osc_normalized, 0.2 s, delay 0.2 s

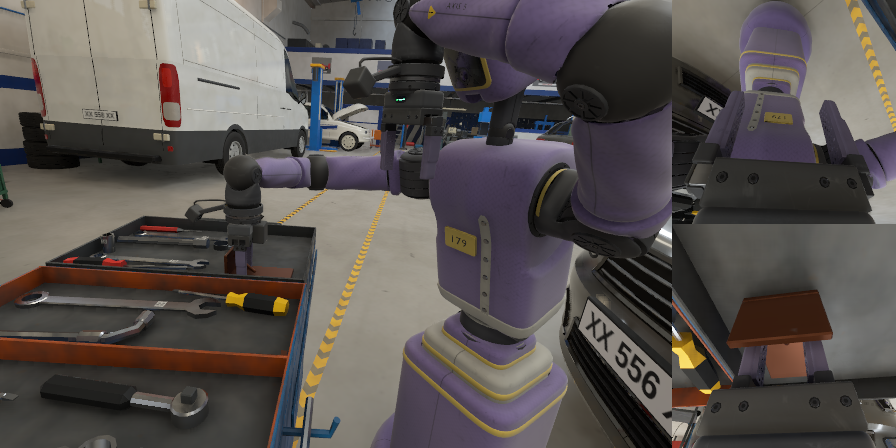R 434 -263 695, 0 0 -100, -55 -84 0, 30. L 286 -18 920, -4 0 -100, 0 -100 0, 68. Camera 608 306 970, -53 -80 -30, -84 53 7

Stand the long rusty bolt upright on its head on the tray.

[-0.004, -0.001, 0.136, 0.000, 0.000, 0.000, 0.12, 0.002, -0.002, -0.001, 0.000, 0.000, 0.000, -1.00]
